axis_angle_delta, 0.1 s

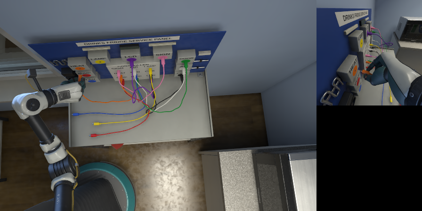R 527 -386 282, 50 -32 -80, -45 -89 8, 2, tips 17 34 125, 16 58 126, 7 45 64, -10 43 57, -21 41 52. Base. Camera 142 -557 1270, 16 -7 -98, -41 -91 0

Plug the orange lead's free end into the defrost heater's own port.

position: 0.7 -0.3 0.0; rotation: 0.27 0.24 -0.93 0.7; gripper: 0.0; thumb: 0.1 0.8 -0.2; index: 0.1 -0.9 -0.3; middle: 0.0 0.0 0.0; ring: 0.0 0.0 0.0; little: 0.0 0.0 0.0
base: 0.0 0.0 0.0
